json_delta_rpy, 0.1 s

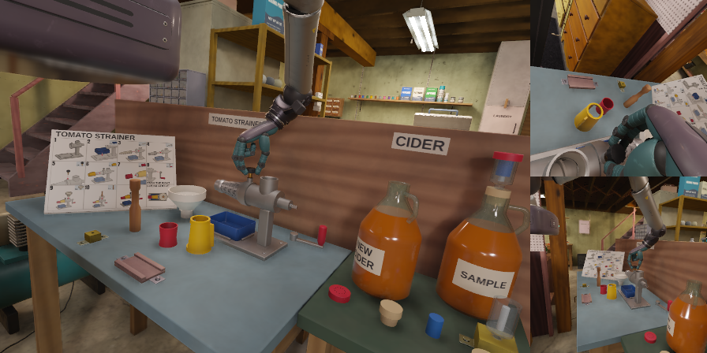R 565 105 966, 0 -1 -100, -73 68 -1, 19, tips 16 29 124, 24 62 125, 6 63 125, -10 40 60, -21 40 55. Camera -37 -335 1110, 82 53 -21, 56 -82 9

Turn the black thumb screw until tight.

{"arm": {"rotation": {"roll": 0.0, "pitch": 0.0, "yaw": -11.2}, "grip": 0.04}}
